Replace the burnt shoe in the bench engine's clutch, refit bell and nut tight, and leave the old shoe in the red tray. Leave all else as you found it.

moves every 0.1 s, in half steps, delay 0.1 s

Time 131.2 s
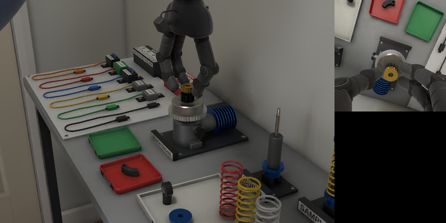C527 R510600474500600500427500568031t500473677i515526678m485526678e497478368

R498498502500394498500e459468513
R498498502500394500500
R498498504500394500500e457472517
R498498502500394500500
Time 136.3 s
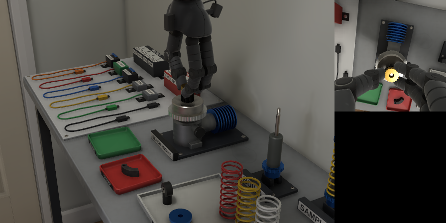C527 R510601475500600500546500411014t500481677i515516678m485517678e488471371

R498498500500606500500
R498498498500606502500e540536493
R498498498500606500500
R496498498500606500500
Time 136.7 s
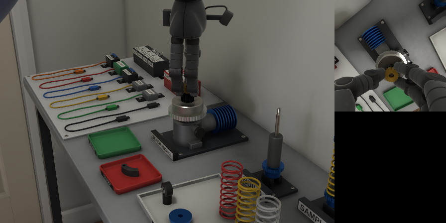C527 R511601475500600500470500405014t500481677i515516678m485517678e497478368

R496498498500604500500
R496498500500602500500e534536497
R496498500500600500500
R496498500500602502500e530534498
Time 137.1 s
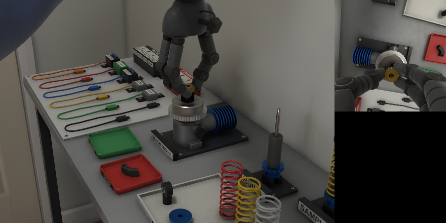C527 R511601475500600500412500452014t500480677i515516678m485517678e505485367

R496498500500602502500
R496498500500602500500
R496498500500600500500e526534500
R496498500500600500500
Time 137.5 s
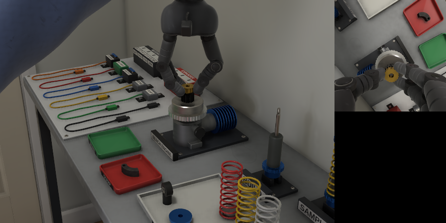C527 R511601474500600500401500517014t500480677i515516678m485517678e511493366

R496498500500602500500
R496498500500602500500e520530500
R496498500500602500500
R496498502500598500500e512518501
